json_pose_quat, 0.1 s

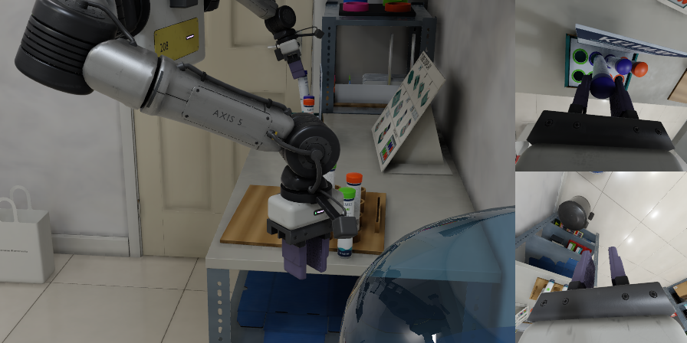R 480 -450 1072, 1 0 -100, -58 -81 0, 26. L 125 785 1068, 37 -6 -93, 26 -95 16, 33. Base. Camera 706 -1318 1528, -30 89 -34, 95 32 0
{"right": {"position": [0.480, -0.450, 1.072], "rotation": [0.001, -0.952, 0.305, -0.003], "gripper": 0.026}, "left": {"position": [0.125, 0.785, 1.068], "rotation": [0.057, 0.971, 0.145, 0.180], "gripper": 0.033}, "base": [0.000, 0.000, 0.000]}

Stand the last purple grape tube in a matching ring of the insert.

{"left": {"position": [0.128, 0.787, 1.066], "rotation": [0.055, 0.972, 0.144, 0.180], "gripper": 0.028}}
